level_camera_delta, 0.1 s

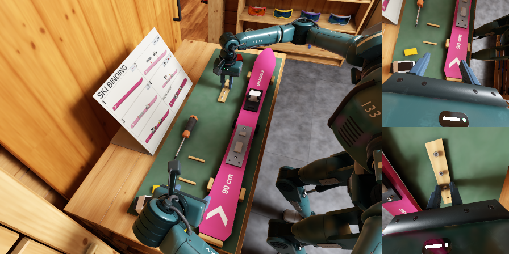R 109 710 809, 1 100 0, -93 1 36, 22. L -38 576 248, 24 79 56, 92 0 -40, 72. Base. Camera 745, -5 77 63, 100 7 0

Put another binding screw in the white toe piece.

R500500499500500500500 L500500500 B500500500
